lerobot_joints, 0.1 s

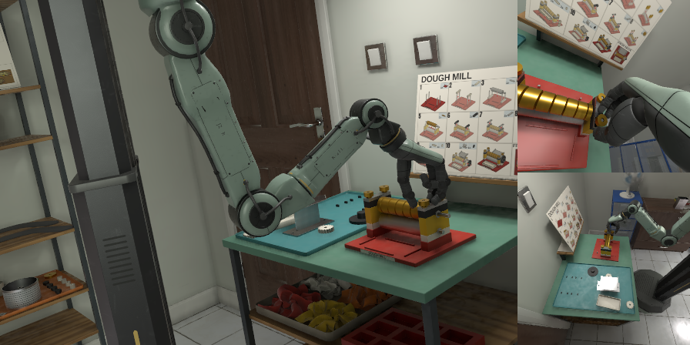R joints -8 7 117 -4 -87 5, 588 75 907, -1 0 -100, 100 3 -1, 31, tips 19 31 149, 31 81 150, 8 81 150, -13 48 80. Torso joints 665. Base. Camera -1 -1158 1300, 16 97 -20, 97 -19 -16
{"j1.pos": -7.7, "j2.pos": 6.9, "j3.pos": 116.8, "j4.pos": -3.7, "j5.pos": -87.5, "j6.pos": 5.1, "grip.pos": 27, "thumb_x.pos": 19.4, "thumb_y.pos": 31.1, "thumb_z.pos": 148.9, "index_x.pos": 30.5, "index_y.pos": 81.3, "index_z.pos": 150.2, "middle_x.pos": 7.9, "middle_y.pos": 81.2, "middle_z.pos": 150.1, "ring_x.pos": -13.0, "ring_y.pos": 48.4, "ring_z.pos": 79.6, "t1.pos": 665.3, "forward.pos": 0.0, "left.pos": 0.0, "turn_left.pos": 0.0}

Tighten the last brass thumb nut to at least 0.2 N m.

{"j1.pos": -2.0, "j2.pos": 8.0, "j3.pos": 115.3, "j4.pos": 10.5, "j5.pos": -87.8, "j6.pos": -14.2, "grip.pos": 27, "thumb_x.pos": 19.4, "thumb_y.pos": 30.8, "thumb_z.pos": 148.8, "index_x.pos": 30.5, "index_y.pos": 80.7, "index_z.pos": 150.2, "middle_x.pos": 7.8, "middle_y.pos": 81.4, "middle_z.pos": 149.2, "ring_x.pos": -13.0, "ring_y.pos": 48.4, "ring_z.pos": 79.7, "t1.pos": 665.3, "forward.pos": 0.0, "left.pos": 0.0, "turn_left.pos": 0.0}
